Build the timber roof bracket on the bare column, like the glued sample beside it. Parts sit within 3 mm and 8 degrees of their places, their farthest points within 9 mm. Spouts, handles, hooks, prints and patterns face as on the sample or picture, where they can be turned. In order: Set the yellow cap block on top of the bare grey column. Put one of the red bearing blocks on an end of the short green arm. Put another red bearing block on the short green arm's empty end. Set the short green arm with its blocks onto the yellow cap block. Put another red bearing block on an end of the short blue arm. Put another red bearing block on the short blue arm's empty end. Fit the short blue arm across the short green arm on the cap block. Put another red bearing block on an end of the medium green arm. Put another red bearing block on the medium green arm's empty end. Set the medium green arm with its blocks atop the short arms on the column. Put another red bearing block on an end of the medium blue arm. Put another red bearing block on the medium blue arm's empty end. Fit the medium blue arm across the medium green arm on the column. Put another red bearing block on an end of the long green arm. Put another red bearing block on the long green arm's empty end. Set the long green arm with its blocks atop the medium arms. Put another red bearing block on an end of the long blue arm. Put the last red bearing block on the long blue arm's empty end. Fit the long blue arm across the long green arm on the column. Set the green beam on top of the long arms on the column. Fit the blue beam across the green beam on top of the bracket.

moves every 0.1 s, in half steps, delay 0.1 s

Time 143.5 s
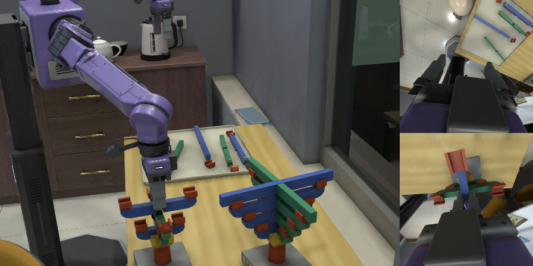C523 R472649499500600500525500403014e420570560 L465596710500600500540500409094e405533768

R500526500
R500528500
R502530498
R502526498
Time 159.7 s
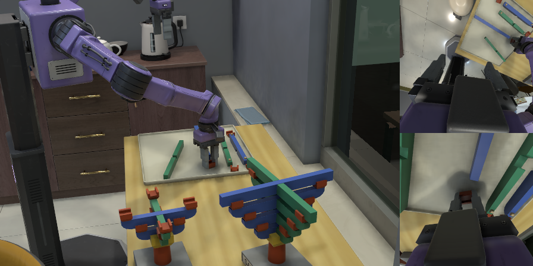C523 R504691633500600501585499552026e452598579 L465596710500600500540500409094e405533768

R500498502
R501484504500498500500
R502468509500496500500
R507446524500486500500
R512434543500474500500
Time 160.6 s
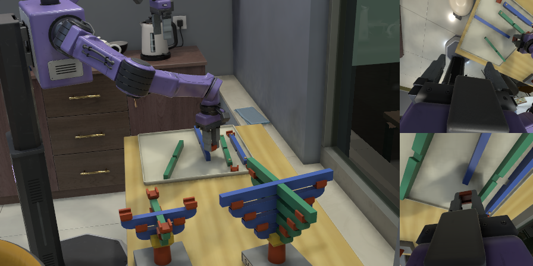C523 R506678644500600501572499569026e455596581 L465596710500600500540500409094e405533768

R522474586500448500500
R522480586500448500500
R520486585500448500500
R520490585500448500500
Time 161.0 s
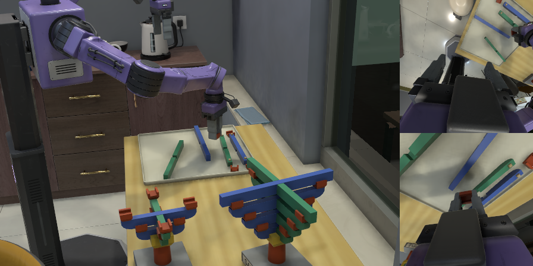C523 R510674657500600501549500587026e460600590 L465596710500600500540500409094e405533768

R520494585500448500500
R522498586500448500500e528524575
R522504584500448498500
R520510584500450498500
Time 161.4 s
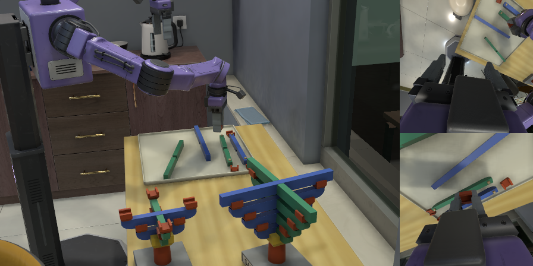C523 R513673671499600500523500597026e466603601 L465596710500600500540500409094e405533768

R518518573500456498500
R514520562502462500500
R509524545502474500500
R507522528500482500500
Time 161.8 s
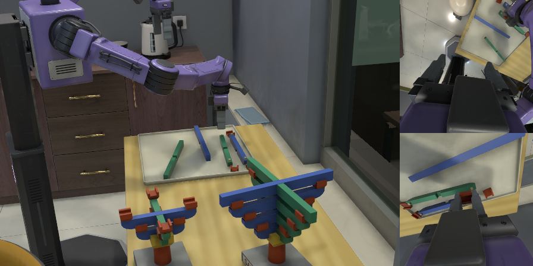C523 R516676682499600500499500600026e469606613 L465596710500600500540500409094e405533768

R503516515
hold
hold
hold
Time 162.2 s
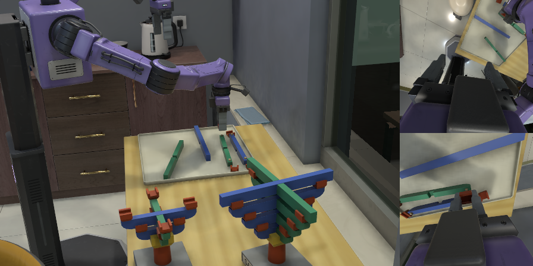C523 R516679685499600500493500600026e470607617 L465596710500600500540500409094e405533768

hold
R500516500
R500528500e491518504
R498534500
R500530500
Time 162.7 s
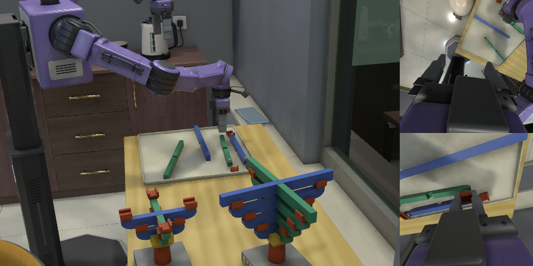C523 R516681685499600500493500600026e469608618 L465596710500600500540500409094e405533768

R500526498
R500522498
R501520496
R501518496
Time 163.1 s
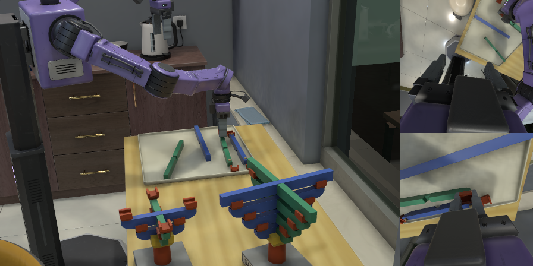C523 R516685685499600500493500600026e469610619 L465596710500600500540500409094e405533768

R499510496500500500500
R499502496
hold
R498500498
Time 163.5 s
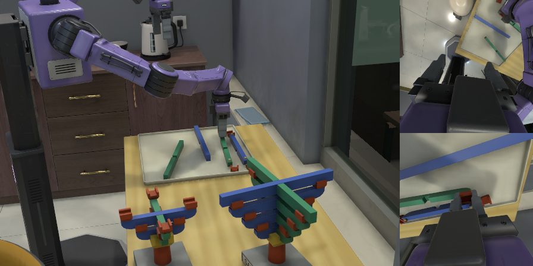C523 R516685684500600500493500600026e468610619 L465596710500600500540500409094e405533768

hold
hold
hold
hold
R500500500500500500510
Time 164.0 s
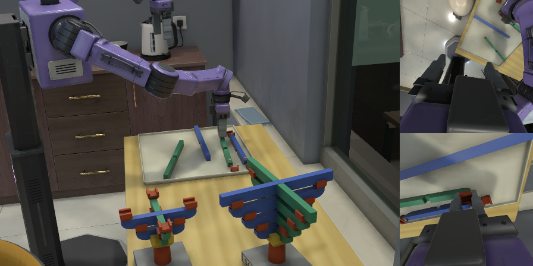C523 R516685684500600500493500600026e469610618 L465596710500600500540500409094e405533768

R500500500500500500508
hold
R500500500
R500488502
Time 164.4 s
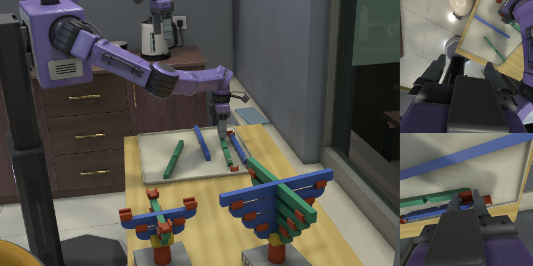C523 R516685684499600500493500600034e468610618 L465596710500600500540500409094e405533768

R502466502500498500500
R513452519500490500500
R530454543500476500500e511488547
R541476563500466500500e510498582
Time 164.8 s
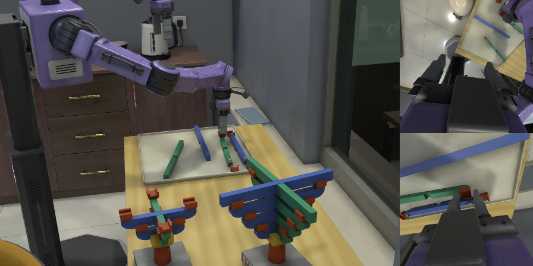C523 R517680685500600500490500600034e469609618 L465596710500600500540500409094e405533768

R544502568500462500500
R533522558500468498500
R523528539500478498500
R514522523500486498500
